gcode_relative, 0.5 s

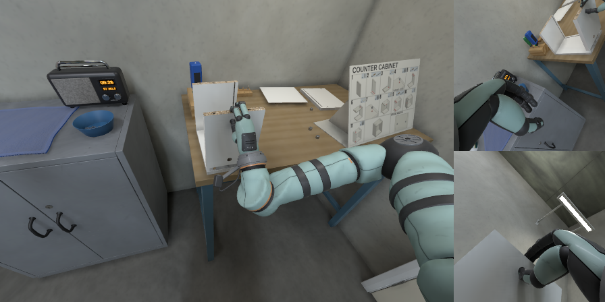R 545 -137 210, 100 4 -8, 8 -7 99, 16, tips 11 26 103, 15 53 104, 4 57 105. L 419 292 309, 0 0 -100, -95 32 0, 18, tips 13 -24 104, 20 -55 105, 5 -55 105. Base. Head -14 32. Camera 175 -20 444, 71 -21 -67, -24 -97 5

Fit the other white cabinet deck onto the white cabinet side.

T1 G91 G1 X-29.4 Y-5.7 Z11.4 A-0.3 B7.3 C0.0 S0.0
T1 M100 (thumb) 3.7 17.0 -4.9
T1 M100 (index) 2.3 -6.9 -3.2
T1 M100 (middle) 0.0 -4.4 -1.9
T2 G91 G1 X35.9 Y-97.5 Z-4.2 A0.2 B-0.3 C-6.1 S18.4
